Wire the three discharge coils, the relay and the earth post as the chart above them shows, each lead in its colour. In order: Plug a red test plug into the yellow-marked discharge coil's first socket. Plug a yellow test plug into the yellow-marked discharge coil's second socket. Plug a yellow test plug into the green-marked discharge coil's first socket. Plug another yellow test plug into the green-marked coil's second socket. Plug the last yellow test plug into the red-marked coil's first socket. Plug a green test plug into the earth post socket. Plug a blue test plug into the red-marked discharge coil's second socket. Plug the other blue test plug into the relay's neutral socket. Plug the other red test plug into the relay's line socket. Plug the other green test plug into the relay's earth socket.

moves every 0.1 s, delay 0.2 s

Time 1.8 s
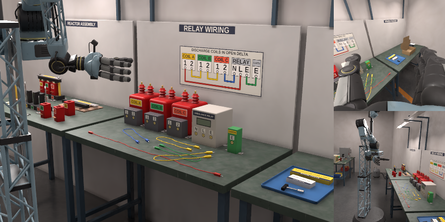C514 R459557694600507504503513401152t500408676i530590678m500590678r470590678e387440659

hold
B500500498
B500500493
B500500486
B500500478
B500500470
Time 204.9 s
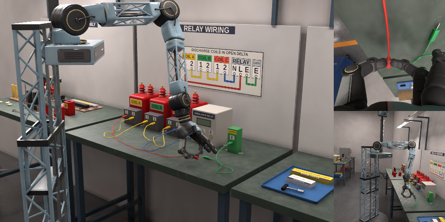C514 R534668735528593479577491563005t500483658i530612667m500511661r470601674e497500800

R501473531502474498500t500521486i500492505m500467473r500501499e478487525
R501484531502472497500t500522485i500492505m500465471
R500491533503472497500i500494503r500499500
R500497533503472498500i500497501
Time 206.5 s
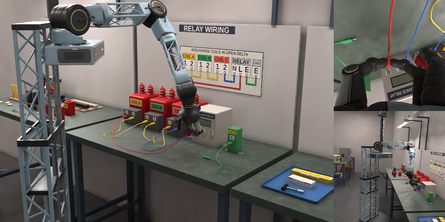C514 R535660789512589543438472573005t500483658i530594676m500511661r470595676e483508817

R509523526502486501500
R511520521501492501500
R511515516501496500500
R508510510
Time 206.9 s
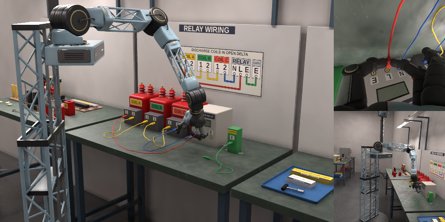C514 R537668799501588547425470558005t500483658i530594676m500511661r470595676e484515816

R505505506m500465472r500499500
R503502502t500519488i500498501m500469477r500497501
Rt500516490i500494503m500474482r500493503
Rt500513492i500494503m500479486r500493503
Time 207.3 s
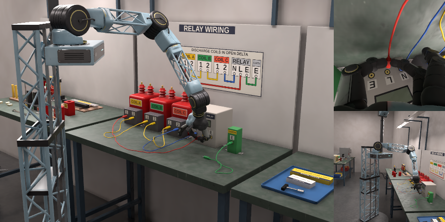C514 R540672803500588547423469557005t500483658i530594676m500511661r470593677e485520815

Rt500511494i500497501m500481489r500497501
Ri500502499r500502499
R500500500i500504498r500505498
hold
Ri500503499r500503499
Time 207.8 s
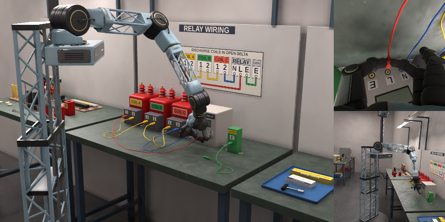C514 R541672803500588547423469557005t500483658i530590678m500511661r470590678e485520815

hold
hold
R500500499
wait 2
R503498503499500501500
R506496506498500501500
R508496507498499501500
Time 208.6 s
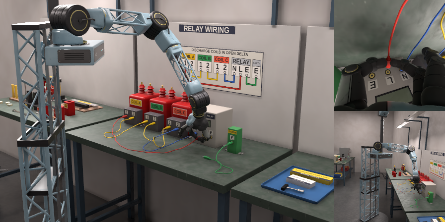C514 R541672803500588547424469557005t500483658i530594677m500511661r470593677e485520815

R506499507
R505501506
R503502506
R503501505
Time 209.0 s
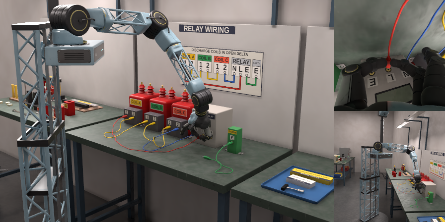C514 R543671805498589545423470557005t500483658i530594677m500511661r470593677e484520816

R502501504
R503501503
R503501503
Rt500513492i500501500m500478486r500501499
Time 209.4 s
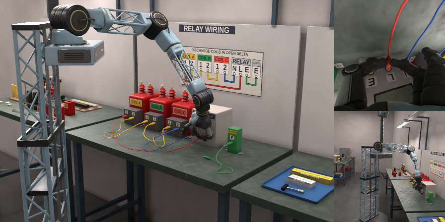C514 R544672808498589545423470557005t500483658i530594677m500511661r470593677e484520816

R502500502t500515490m500475482
Rt500517488m500472479
Rt500519487m500469476
Rt500521485m500466473
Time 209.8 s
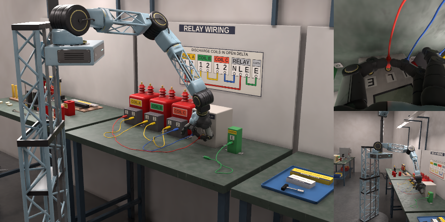C514 R545672808498589545423470557005t500483658i530595676m500511661r470594676e484520816

R503500502t500522484m500465471
R504500503
R505499504
R505499504
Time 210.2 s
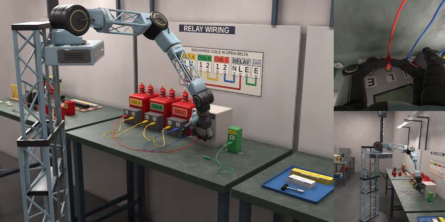C514 R545672808498589545423470557005t500483658i530595676m500512661r470594676e484521816

hold
hold
R504498504
R504497505
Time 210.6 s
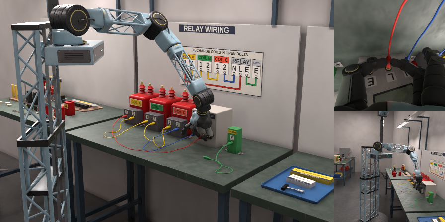C514 R545672808498589545423470557005t500483658i530595676m500512661r470594676e484521816

R504497504
R503498503
hold
hold
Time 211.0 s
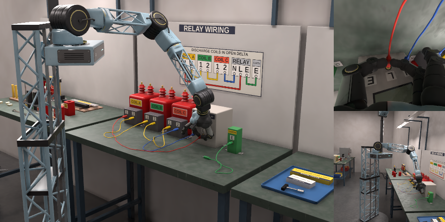C514 R545672809498589545423470557005t500483658i530595676m500511661r470595676e484520816

R503498503t500512493m500480488
Rt500500499m500499500
Rt500499500m500501500
R502498502
R500499500t500498500m500501500
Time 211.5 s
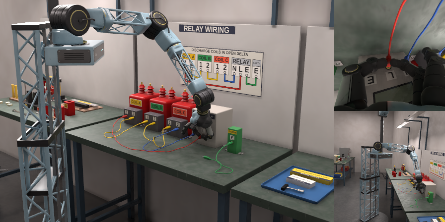C514 R546671809498589545423470556006t500483658i530595676m500512662r470595676e484520816

R497500497501499500500t500498500m500501500
R493501493502497499500t500495500i500502499m500506500r500501499
R490503491503496498500t500496500i500516492m500507499r500514492
R490504492503497498500t500499500i500519489m500504499r500521489
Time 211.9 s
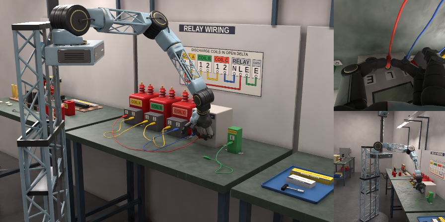C514 R544671808498589546421470554010t500480658i530595676m500514662r470595676e484520816

R492504495502498499500t500501500i500516490r500518490
R496502498i500512491r500515489
R498501499500499500500i500512491r500506495
Rr500511491
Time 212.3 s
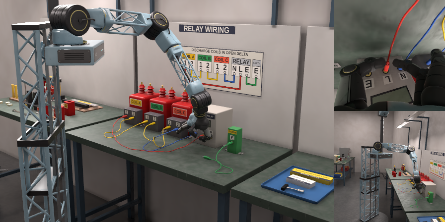C514 R541673806498587549419470551016t500479658i530614666m500518661r470615665e485521815

Ri500505495r500509492
Rt500502500m500497499r500506495
Rt500505500i500502498m500494499
R501499501
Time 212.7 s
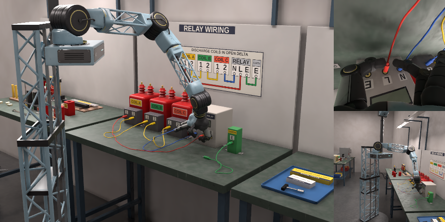C514 R541673806498587549419470550015t500480658i530623658m500518661r470622659e485521815

Rt500504500m500495500
Rt500504500m500495500
Rm500495500
Rt500504500m500499500
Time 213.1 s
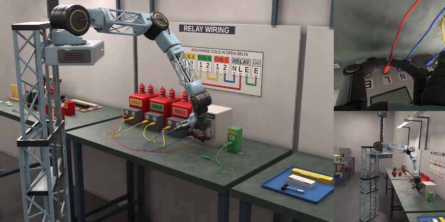C514 R541673806498587548419470550003t500485658i530625656m500511660r470625657e485521815

R502500502t500508495i500496503m500487492r500498502
R503500504t500516489i500493506m500475482r500495504
R504500505t500522484i500493506m500466473r500492507
R505499506i500492506m500468475r500492506
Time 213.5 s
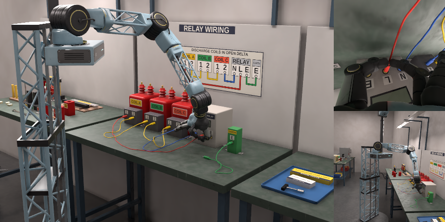C514 R541673806498587548419470550000t500486658i530623658m500509659r470624658e485521815

R506499507i500492506r500492506
R507499508i500492505r500492506
R506499507i500492505r500492505
R507499509i500492505m500467475r500492505
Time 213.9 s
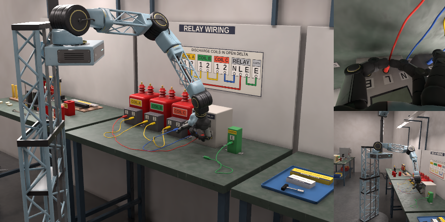C514 R542673807498588548419470550000t500487658i530613666m500509659r470614666e485521815

R508499510i500492505r500493504
R510499512i500492505r500493504
R501501501500500500500i500492504r500493503
R500500501i500492504r500495503
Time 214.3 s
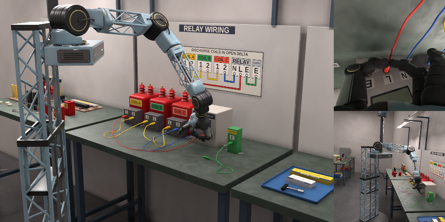C514 R543673807497588548419470551000t500488657i530602672m500509659r470603672e485521814

Rr500495502
hold
hold
Rt500521484r500498501
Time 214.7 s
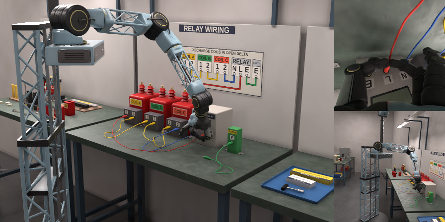C514 R542673807497588548419470551000t500488658i530595676m500509659r470596676e485521815

R501499501501500500500
R500499501
R499499500
hold
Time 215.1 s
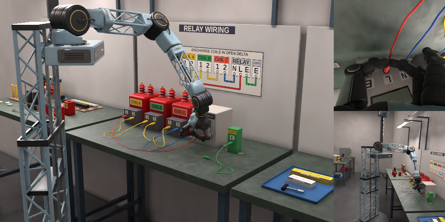C514 R542673807497587549419469551000t500487658i530595676m500509659r470594677e485521814

R499500500t500521485i500499500m500468476
Rt500518488i500498501m500472481r500498501
Rt500519487m500471479r500499500
R499500500t500517489i500498501m500474483r500497501
Rt500514491i500496501m500479487r500496501
Ri500499500m500479486r500499500
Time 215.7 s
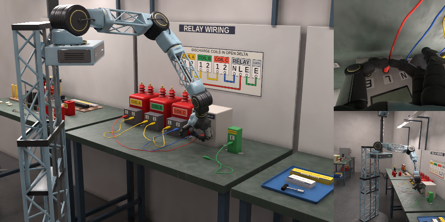C514 R542673807497587549419469551000t500487659i530591678m500508660r470590678e485521814

Rt500512492i500504498m500482489r500504498
Rt500510494i500510496m500485492r500510496
R499501499t500508495i500513494m500489494r500513494
Rt500505496i500513493m500492496r500513493
Rt500504497i500512493m500494497r500512493
Rt500505497i500510494r500511494
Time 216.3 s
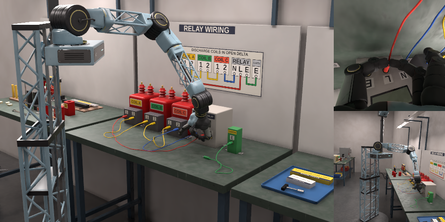C514 R542673807497587549419469550000t500487659i530602673m500508660r470601673e485521814

Ri500507495m500493497r500508495
R499501500i500504497
Rt500502498i500505497m500498498r500502498
R500501501t500496499i500508494m500506500r500504497
